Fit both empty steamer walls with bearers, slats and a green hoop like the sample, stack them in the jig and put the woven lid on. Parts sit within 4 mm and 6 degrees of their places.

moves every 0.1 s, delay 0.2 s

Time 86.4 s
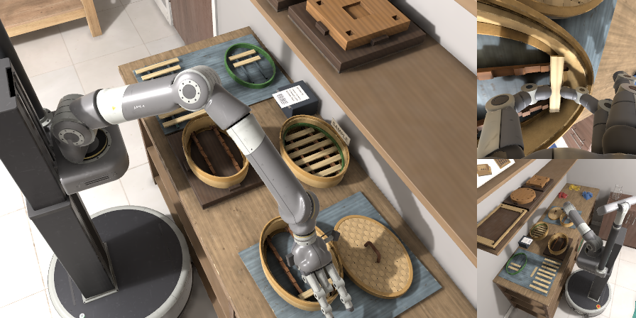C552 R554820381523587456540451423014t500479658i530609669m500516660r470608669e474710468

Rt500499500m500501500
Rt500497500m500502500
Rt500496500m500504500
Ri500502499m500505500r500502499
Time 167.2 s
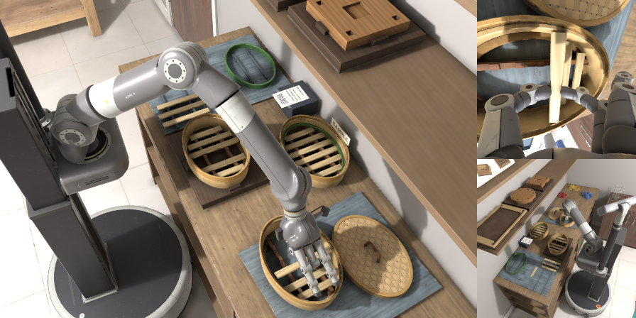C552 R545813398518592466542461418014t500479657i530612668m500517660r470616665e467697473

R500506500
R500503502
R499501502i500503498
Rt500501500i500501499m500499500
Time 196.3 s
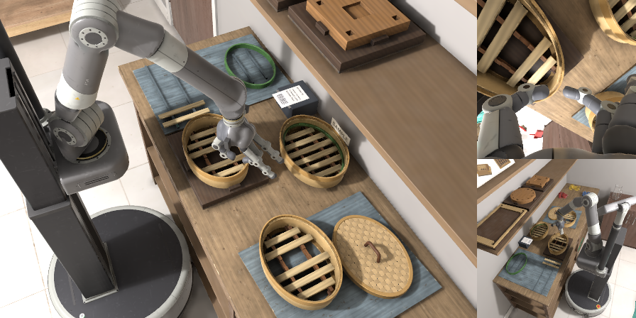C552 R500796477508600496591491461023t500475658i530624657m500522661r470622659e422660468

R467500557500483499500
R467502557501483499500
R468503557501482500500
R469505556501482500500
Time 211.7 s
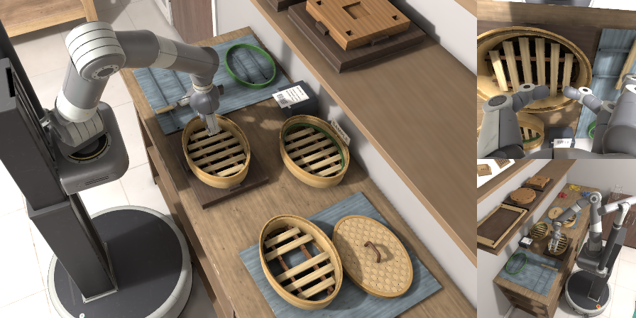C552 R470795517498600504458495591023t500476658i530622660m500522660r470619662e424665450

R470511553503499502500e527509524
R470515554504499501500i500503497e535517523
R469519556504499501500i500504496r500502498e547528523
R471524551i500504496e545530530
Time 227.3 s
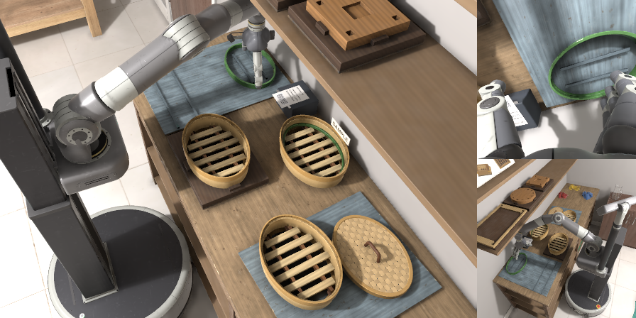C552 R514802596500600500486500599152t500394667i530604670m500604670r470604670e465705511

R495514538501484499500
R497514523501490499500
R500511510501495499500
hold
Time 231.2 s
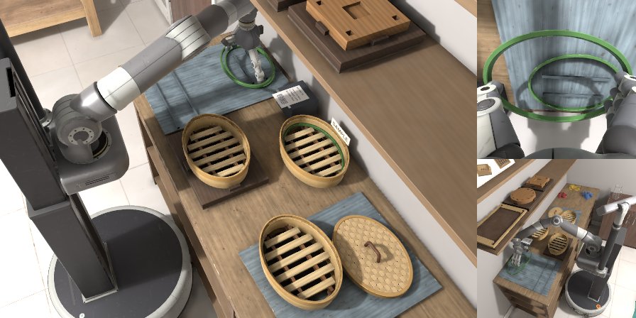C552 R506806600501600501456500590152t500390664i530609666m500611664r470609665e465710517

R483487435t500485488i500512492e491465442
R482488434i500512492e486468444
R482490434500501502500t500484487i500513491r500513491
R482492434r500513491
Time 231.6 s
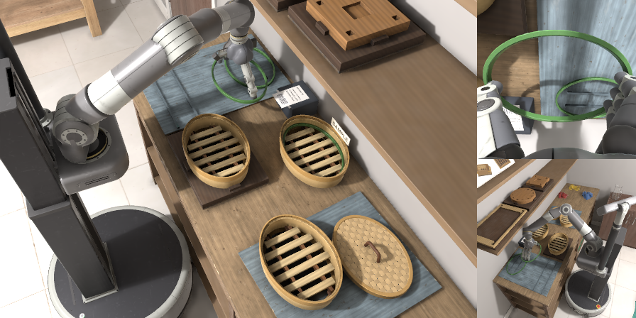C552 R499800572500600503456498590152t500390664i530609665m500611664r470608666e462692492

R482493434i500513491r500514490
R483494435500500501500t500488491i500510494r500509494
R483496436t500494496i500504498r500504498e461474468
R483497435500500502500t500495497i500503498r500502499e453470485
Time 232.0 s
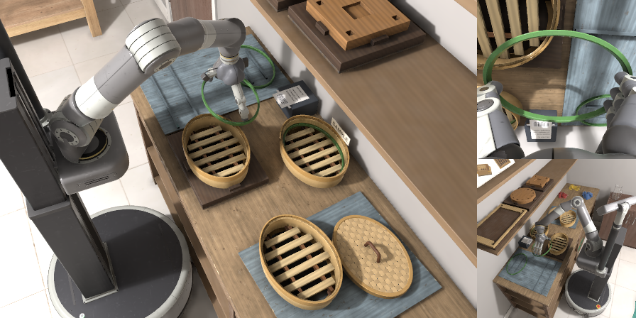C552 R491797543500600503457497590152t500390663i530609665m500611664r470609665e451678470

R483499435t500496498i500503498e448469499
R485501441500501501500i500503498e456476502
R487503449e469486496
R491506463
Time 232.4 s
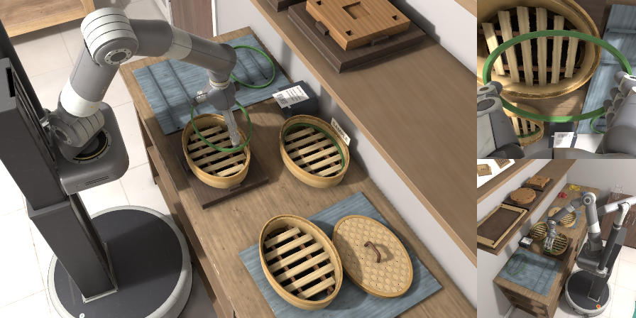C552 R484796515499600505457495590152t500390663i530608666m500611664r470608666e430665461

R494508477
R497505489
hold
R500500500
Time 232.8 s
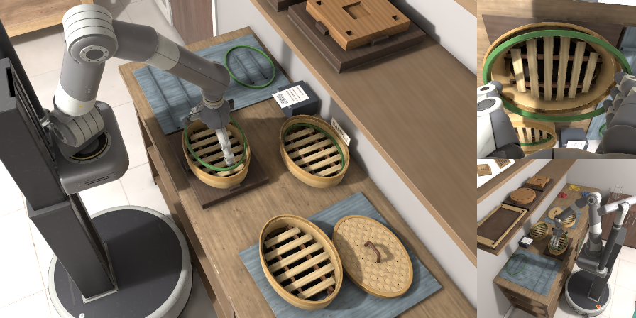C552 R480798501498600505457495590152t500390664i530608666m500611664r470608666e421661459

Rt500497498i500502499
hold
hold
hold
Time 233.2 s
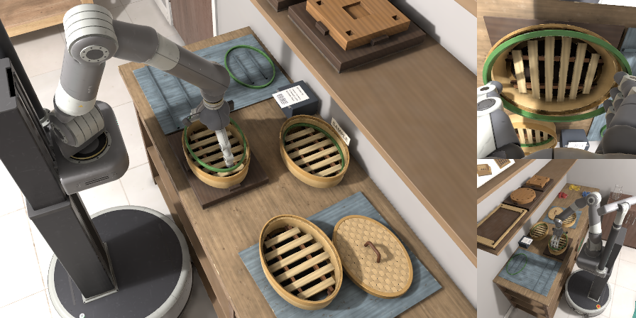C552 R480799500498600504458495590152t500390664i530608666m500611664r470608666e421661458

R500508501
R500514502
R500512502501500501500
R500507500
R500503498
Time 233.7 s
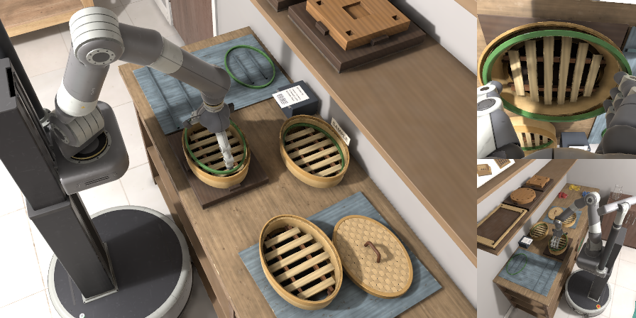C552 R480802501498600505458495590152t500390664i530608666m500611664r470608666e424663458

R501501498
R502501497
hold
R500501499499500499500
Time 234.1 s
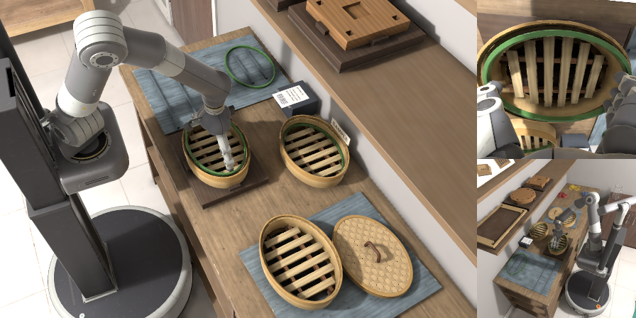C552 R480804500497600505458494590152t500390664i530608666m500611664r470608666e426664457

R500503500497500498500
R500504501497500498500
R500503502498500499500
R499502501498500499500
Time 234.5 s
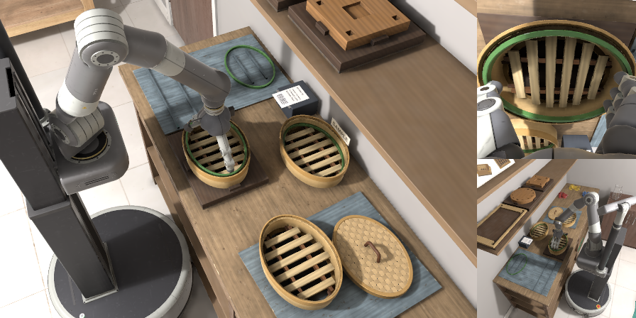C552 R481805500499600503458497590152t500390664i530608666m500611664r470608666e426664458

R499502501
hold
hold
hold
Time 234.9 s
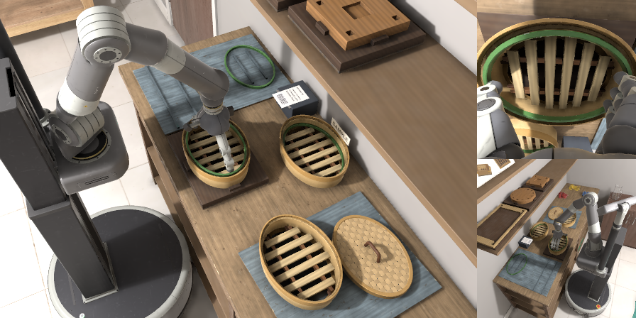C552 R481806500500600500458500591152t500390664i530608666m500611664r470608666e427664460

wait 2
R500507500
R500514500
R500516500
R500512500
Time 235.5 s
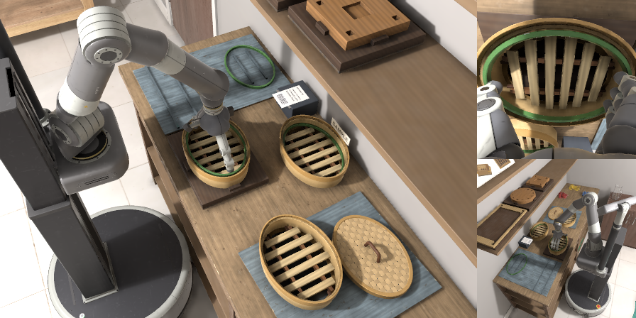C552 R480807500500600500458500591152t500390664i530608666m500611664r470608666e428664460

R499506500
R499502500t500498499m500498501r500501500
R500499500t500504503i500498501m500495503r500497502
Rt500512507i500494503m500491505r500493504
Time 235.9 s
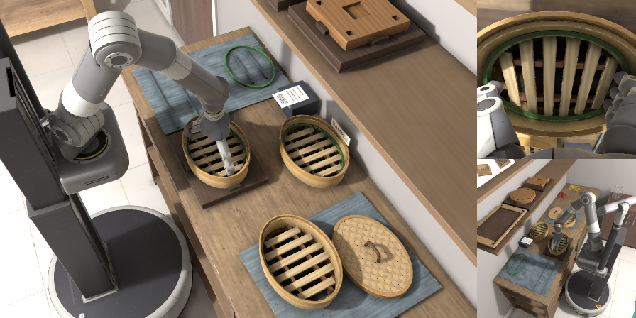C552 R481813500500600500458500591152t500390664i530608666m500611664r470608666e433667460

R500497500t500518509i500490505m500489506r500490505
R500496500t500516508i500491505m500491505r500491505
R500496500t500493497i500504499m500504499r500503500
Rt500486493i500508496m500508496r500507496
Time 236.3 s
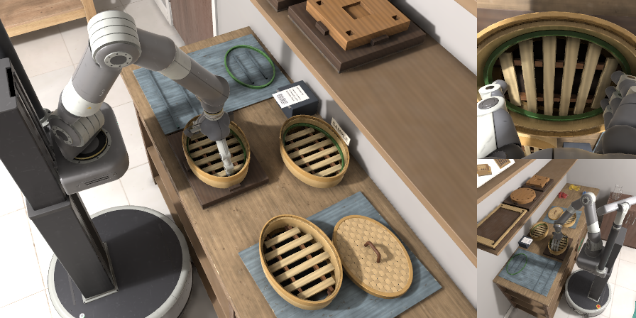C552 R481812500500600500458500591152t500399669i530603669m500602669r470602670e432666460

Rt500497499i500502500m500501500r500501500
R500500500t500496498i500503499m500502499r500501500
Rt500503502i500499501m500498501r500498502
Rt500508505i500496502m500496503r500495503
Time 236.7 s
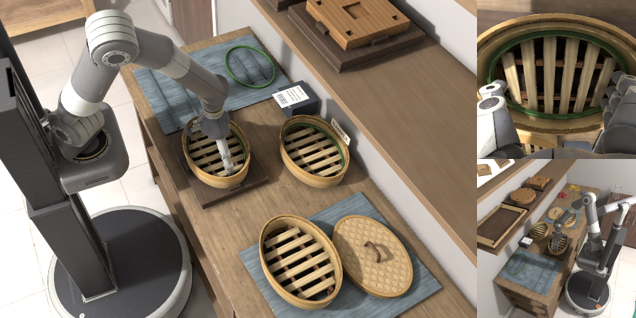C552 R481811500500600500458500591152t500396668i530605668m500604669r470603670e431666460

Rt500498499i500499500m500502499r500501500
Ri500500501m500501500
Ri500501500r500503498
hold
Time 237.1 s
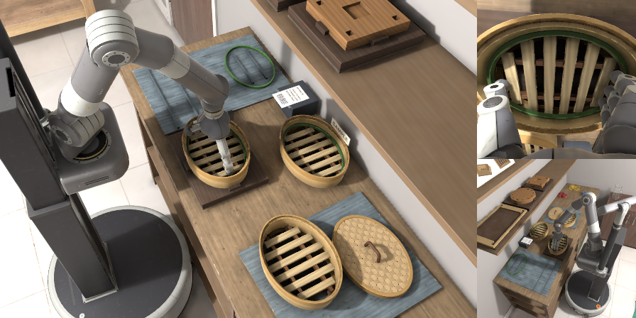C552 R481811500500600500458500591152t500398670i530603669m500604670r470602671e431666460

hold
hold
R500496500
R500491500
R500481500
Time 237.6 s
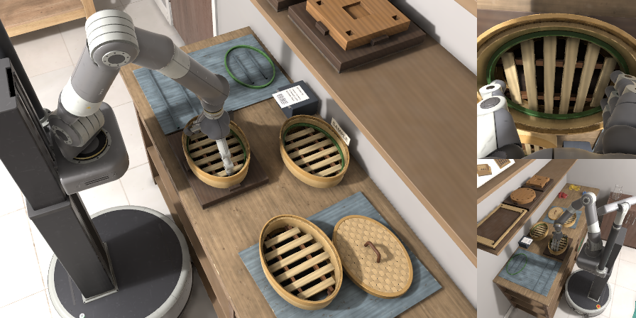C552 R481811500500600500458500591152t500394667i530604669m500604669r470604670e431666460

R501473502
R505472520
R511477541
R515486555
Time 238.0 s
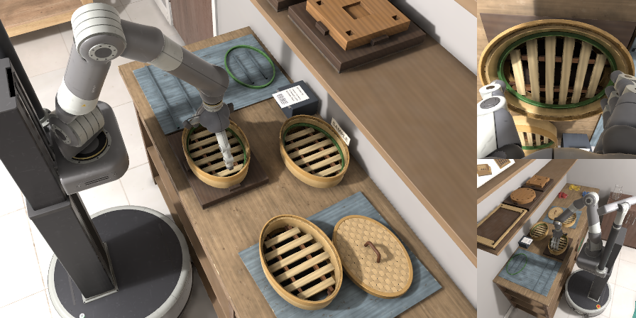C552 R481803501501600501458500591152t500394667i530604669m500604670r470604670e425662461

R516494561
R516498563
R516500564
R516501563
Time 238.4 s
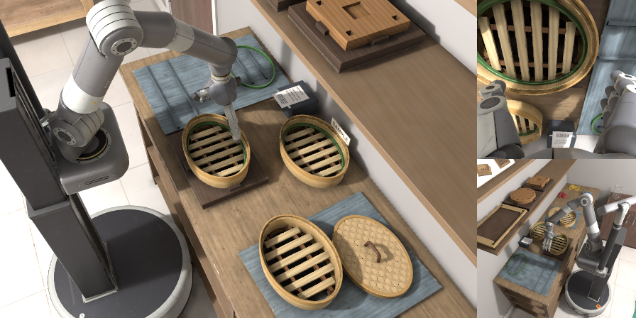C552 R487796526500600500458500591152t500394667i530604669m500604670r470604670e432665468

R516501563
R517502563e530526533
R517504563501499499500
R517506562
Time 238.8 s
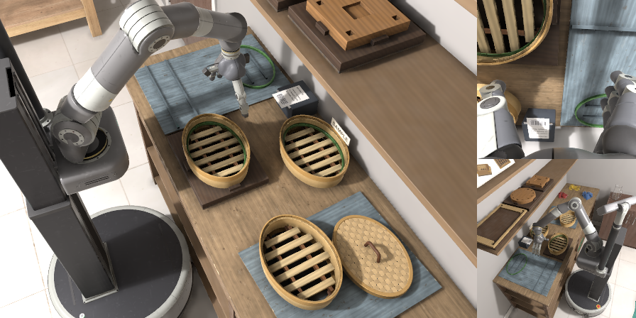C552 R494797554499600500458500591152t500394667i530604669m500604670r470604670e446674482

R516506562
R516507562
R516509562
R516511558
